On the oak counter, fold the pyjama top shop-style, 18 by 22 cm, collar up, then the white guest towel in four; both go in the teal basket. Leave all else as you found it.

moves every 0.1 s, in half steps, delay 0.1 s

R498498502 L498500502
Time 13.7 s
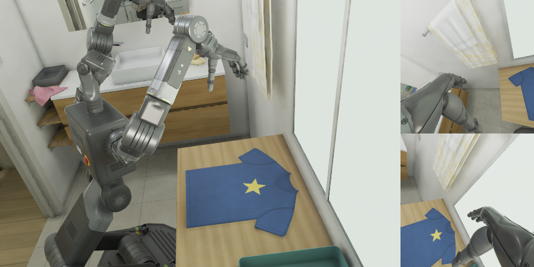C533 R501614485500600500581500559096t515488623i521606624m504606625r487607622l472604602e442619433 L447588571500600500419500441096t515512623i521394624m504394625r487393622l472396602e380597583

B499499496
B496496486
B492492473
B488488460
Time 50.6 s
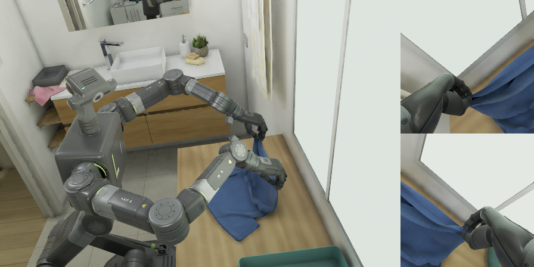C533 R535708465515599502598485513000t516544622i521560626m504559626r488552622l472553609e453669399 L532708534515599499401515505000t517452621i521440625m503446623r488446622l472445609e446659595

R536542501499500508500 L534542501500500506500
R534540503500500506500 L534538501500500506500
R532538503500500504500 L534538501500500506500
R532536501498500504500 L532536501500500506500
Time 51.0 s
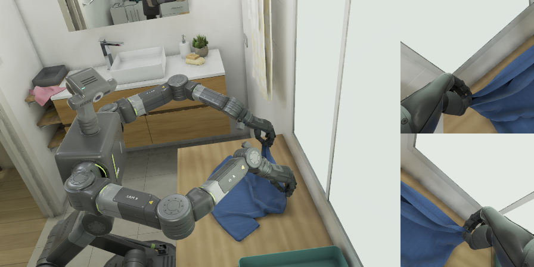C533 R543717465509600501599491514000t516544622i521560626m504558626r488552622l472553609e456673406 L539717534509600500401509504000t517452621i521440625m503446623r488446622l472445609e451664588

R530534500498502506500 L530534502500500506500
R528530502500500506500 L530530502498500504500
R526530502500500504500 L528530502500500504500
R526528502498500504500 L524528502500500504500
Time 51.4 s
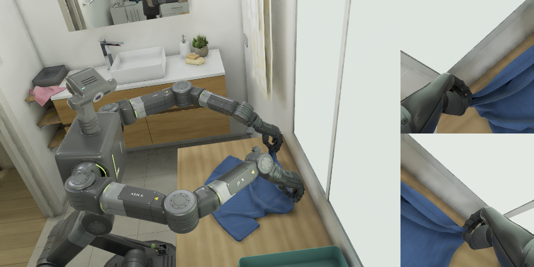C533 R549725465505600501599495513000t516544622i521560626m504558626r488552622l472553609e459676414 L546725535505600500400505505000t517452621i521440625m503446623r488446622l472445609e454669581

R524526502 L522526500500500504500
R520524502498500504500 L522524502
R518522501 L520522500500498502500
R516516501500500502500 L516518501500500502500
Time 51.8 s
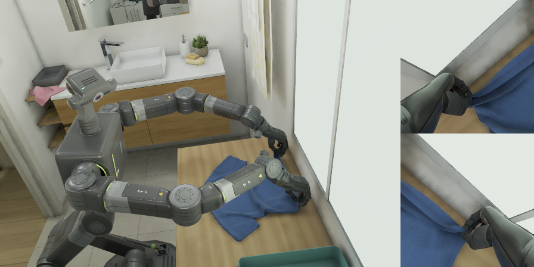C533 R555731466501600500599499514000t516544622i521560626m504558626r488552622l472553609e461679423 L552731535501600500400501505000t517452621i521440625m503446623r488446622l472445609e457673573

R510510499 L508510499500500502500
hold
hold
hold
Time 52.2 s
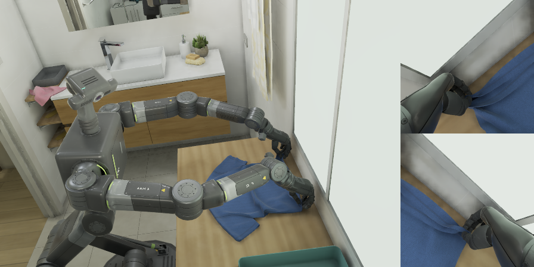C533 R558734466500600500599500514000t516544622i521560626m504558626r488552622l472553609e462680428 L554734535500600500400500504000t517452621i521440625m503446623r488446622l472445609e458676568

hold
hold
R496498500
R494498500 L496498500
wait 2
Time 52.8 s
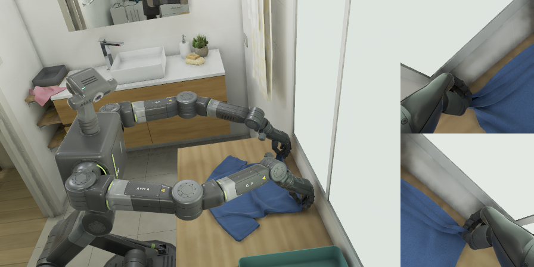C533 R557734466500600500599500514000t516544622i521560626m504558626r488552622l472553609e462680428 L554734535500600500400500504000t517452621i521440625m503446623r488446622l472445609e458676569

hold
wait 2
R496502500500502498500 L496504500500500498500
R496508500500502496500 L496510500500500494500
R496510498500500494500 L494512500500500494500
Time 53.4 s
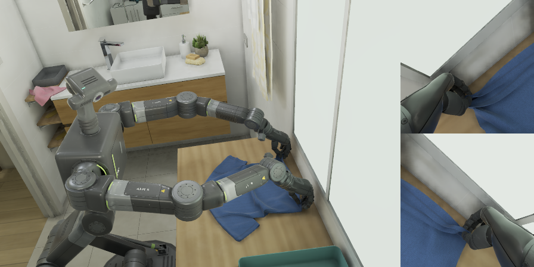C533 R557735466501600500599499513000t516544622i521560626m504558626r488552622l472553609e462681428 L554735535501600500400501504000t517452621i521440625m503446623r488446622l472445609e458676569

R496506498502500494500 L494508498500500494500m501504498e498500506
R496502498502500494500t501517492i499485495m500493497r499502500l500503500 L496502498500500494500t501488494i499514495m501502499r500498500l500498500
Rt500503499i500493498m500497499r499505500l500506500 L496496498500500494500t499502501i499506498m501497501r500495500l500495500
R496498500500500496500t499487502i500504500m500506500r500513500l500511500 Lt498518504i500495500m500489502r500489500l500489500
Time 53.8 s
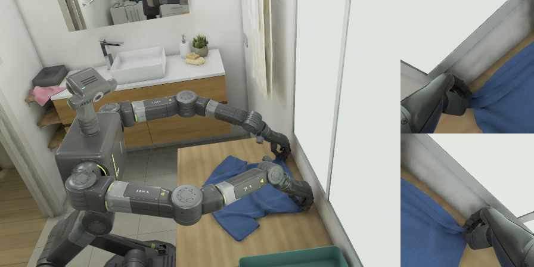C533 R557736466505600501599495513001t516543622i521560626m504558626r487553622l472555609e461682425 L554737535505600500400505504000t517453621i521440625m504445623r488445622l472444609e457676571

R496496498500500496500t499491502i500500499m500501500r500506500l500505500 L498496502502500496500t498515504i499500500m500494502r500495500l500494500
R496496498500500496500t498486501i500506499m500506499r500507500l500508500 Lt499519502i500493500m500491501r500493500l501493500
Rt499495501i500501500m500501500r500501500l500502500 L496496500500500498500t500506500i500499500m500499500r500498500l500498500
R496496500502500498500t500493500i500507500m500506500r500506500l501507500 L496494498t500507500i500494500m500494500r500493500l500493500
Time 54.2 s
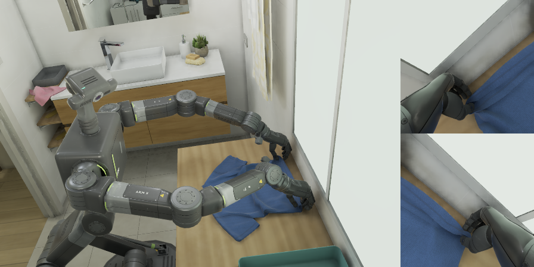C533 R557736466508600500599492513017t515530624i521562625m504563625r487563622l472565609e460682423 L554737535508600500400508504020t515471624i521436625m504436625r488436622l473434610e457676573

R498494500t500492500i500509500m500509500r500510500l501509500 L496494500500500498500t500507500i500492500m500493500r500491500l500491500
R496488500r500509500 L496488500m500493500
R496482500l500505500 L496482500t500504500
R494474498500498500500 L494474500500502500500
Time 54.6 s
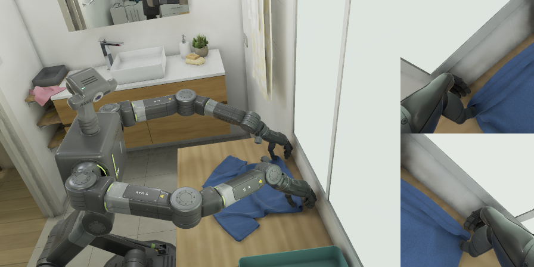C533 R557735466508600501599492513034t515522624i521571625m504571625r487572622l473574609e460682422 L554735535509600500400508504035t515478624i521429625m504429625r488427622l473426610e456675574

R494468498e502480496 L494468500
R494460497500498500500 L494462500500502500500
R492456499500496500500 L492456501500504500500
R492452499 L490452501
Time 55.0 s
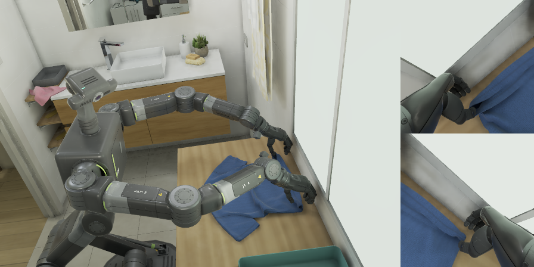C533 R556729465508600501599492514036t515521624i521572625m504572625r487573622l473575609e460678420 L553729535508600500401508506036t515479624i521428625m504428625r488427622l473425610e456672575

R492454499500496500500 L492454501500504500500
R494466498 L494468500
hold
hold
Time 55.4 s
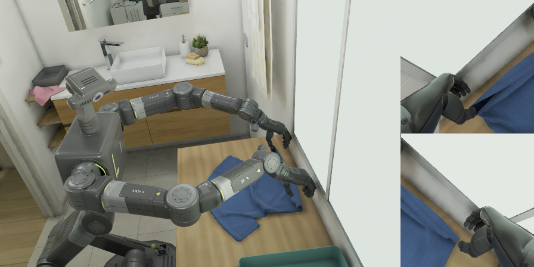C533 R555721465508600501598492517036t515521624i521572625m504572625r487573622l473575609e460675418 L552721535509600500401509508036t515479624i521428625m504428625r488427622l473425610e455669578

hold
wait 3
L496498500
hold
hold
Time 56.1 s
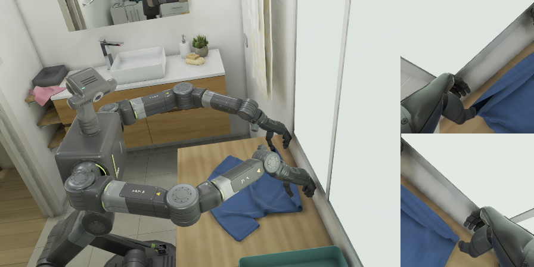C533 R555721465508600501598492517036t515521624i521572625m504572625r487573622l473575609e460675418 L552721535508600500401508508036t515479624i521428625m504428625r488427622l473425610e455669578

R485484493500498500500t500499500i500501500m500501500r500501500l500501500 L484482503500502500500t500501500i500499500m500499500l500499500
R473470486500496500500 L468468507500504500500e488478529
R462458481500494500500 L459456511500506502500e481472540
R456454481500492502500 L453456512498508502500e478476544
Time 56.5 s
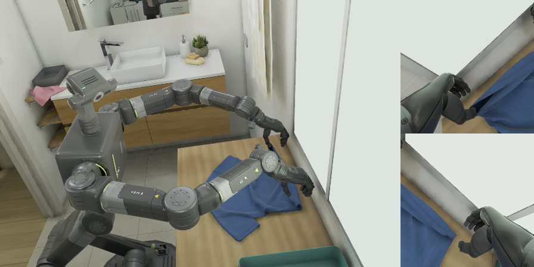C533 R552718463508600501598492518037t514521624i521573625m504573625r487574622l473576609e459674414 L548718536508600500401508510037t515479624i521427625m504427625r488427622l473424610e454666581

R450458478498490504500 L447458512498510502500
R442460477498488504500 L441458513500512502500
R434468475500488504500e471484440 L433468512500512504500
R428478474500486504500 L427478510500512504500
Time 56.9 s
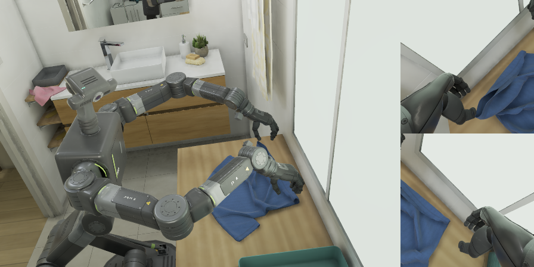C533 R541710459506600501596494526037t514521624i521573625m504573625r487574622l473576609e455670403 L537709539507600499402507517038t515480624i521427625m504427625r488427622l473424610e448661592

R419490472498486504500 L423488510500514504500
R416496473498484504500 L421496511500516504500e460494549
R412498475498484504500 L416500509500516506500
R406500476500484504500 L414500507500516506500
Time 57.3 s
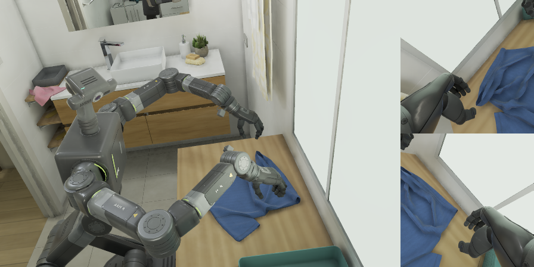C533 R525708453504600501593496536037t514521624i521573625m504573625r487574622l473576609e446669389 L521708541505600499404505527038t515480624i521427625m504427625r488427622l473424610e440660603

R404502478500484504500e447498444 L414502505500516504500
R406504478498484504500 L416504505502516504500
R410506481498484504500 L420504505502516504500
R414508483498486504500 L426506504500514504500
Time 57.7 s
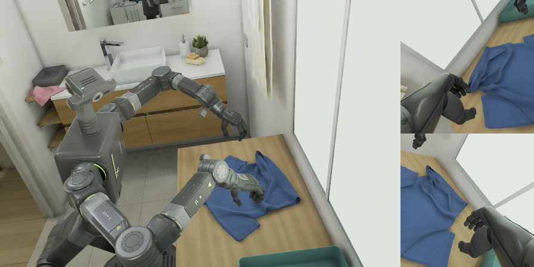C533 R505708449503600500589498546037t514521624i521573625m504573625r487574622l473576609e435669377 L504708542502600500407502538038t515480624i521427625m504427625r488427622l473424610e431660613

R422508484498488504500 L432508502500512504500
R435506487500490504500 L442506501500510504500e472502520
R461502491500494502500 L466502501500506502500e483498511
R484500497500496502500 L488500501e494494502
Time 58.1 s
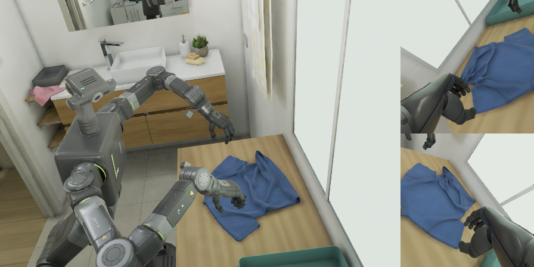C533 R490710446501600500585499553037t514521624i521573625m504573625r487574622l473576609e425671370 L491710543500600500411500545038t515480624i521427625m504427625r488427622l473424610e423661618

R498498500 Le500498500
hold
hold
hold
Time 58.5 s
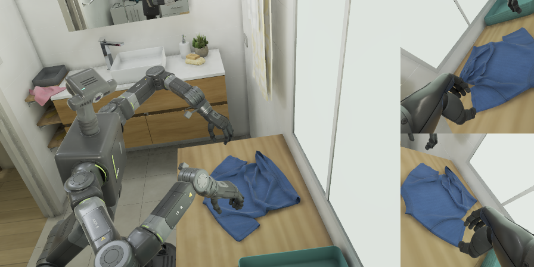C533 R490710446500600500584500554037t514521624i521573625m504573625r487574622l473576609e424671369 L490710543500600500411500545038t515480624i521427625m504427625r488427622l473424610e423661619

R500510504500506500500t501497500i500503500m500503500r500502500l500503500 L500510498500496500500t500503500i500497500m500497500r500497500l500497500
R505524508500510500500t501494500i500506500m500506500r500506500l500506500e511502509 L503524494500492500500t500506500i500494500m500494500r500493500l500494500
R509538511500514500500e513506509 L507538491500488500500
R511542513500516500500t500496500 L511542491500484500500
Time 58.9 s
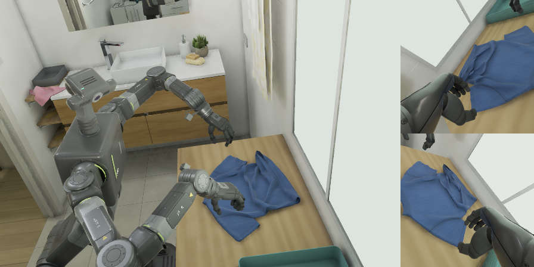C533 R491713447500600500587500550045t515517624i521577625m504577625r487578622l472580610e425671369 L491714542500600500409500542046t515483624i521423625m504423625r488422622l472420610e423662618

R509548513500518500500 L509548491500482500500
R511550515500520498500 L511548489500480498500
R511552515500520498500 L511552489500480498500
R511552515500518500500 L511552489500482500500
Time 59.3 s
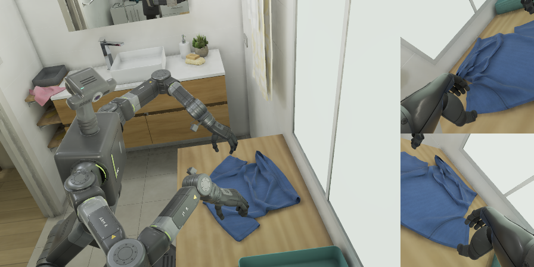C533 R493724450500600500593500538049t515514624i521579625m504579625r487580622l473581609e429675372 L494724540500600500404500530049t515485624i521421625m504421625r488420622l473419610e428665615

R511548513500518500500 L509548489500482500500
R511544513500518498500 L509544491502484500500
R509538511500516498500 L507538493502486500500
R507530509500512500500 L505530494500488500500
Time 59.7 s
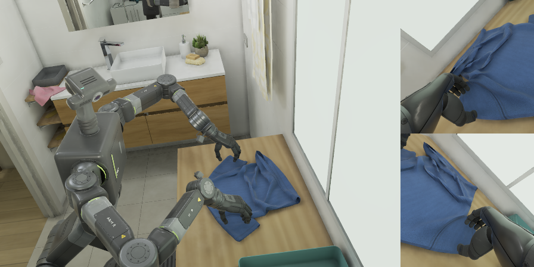C533 R496734453500600500597500526050t515514624i521579625m504579625r487580622l473581609e433680376 L496734538500600500402500518049t515485624i521421625m504421625r488420622l473419610e433671611

R502516506 L502516496
L500504498500498498500e505500494
Le502494498
hold
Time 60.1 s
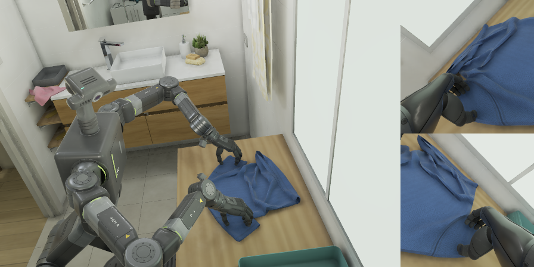C533 R497738453500600500598500522050t515514624i521579625m504579625r487580622l473581609e435683378 L497738537500600500401500513049t515485624i521421625m504421625r488420622l473419610e435673609

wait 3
R500498502 L500498502
hold
R500498500
hold
